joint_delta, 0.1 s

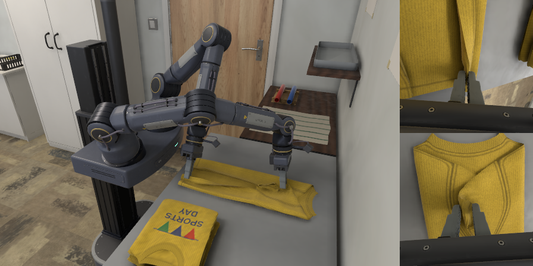R joints -14 79 22 46 -58 70 45, 648 4 38, 18 -17 -97, -1 -98 17, 18. L joints -22 52 10 126 -24 -3 52, 300 -81 31, 0 -51 -86, 0 -86 51, 4. Torso joints 479. Base. Camera 685 -854 693, -35 80 -48, 92 39 -1

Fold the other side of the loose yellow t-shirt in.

R498494497515495482516520 L420488457478531564526536 B500500500
